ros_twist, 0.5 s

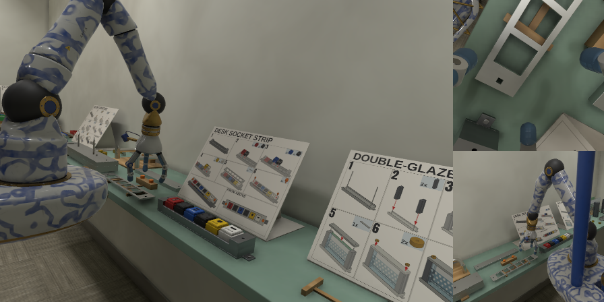R 378 174 83, 1 17 -99, 95 29 6, 99, tips 0 -58 147, 50 29 147, -50 28 147. Base. Camera 92 -789 338, 53 84 -15, 85 -52 10

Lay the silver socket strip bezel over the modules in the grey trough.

twist: {linear: {x: -0.047, y: 0.198, z: -0.040}, angular: {x: -0.28, y: 0.03, z: -0.14}}
gripper: {position: 0.100}
thumb: {thumb_x: 0.000, thumb_y: 0.000, thumb_z: 0.000}
index: {index_x: 0.000, index_y: 0.000, index_z: 0.000}
middle: {middle_x: 0.000, middle_y: 0.000, middle_z: 0.000}
cmd_vel: {linear: {x: 0.000, y: 0.000}, angular: {z: 0.000}}
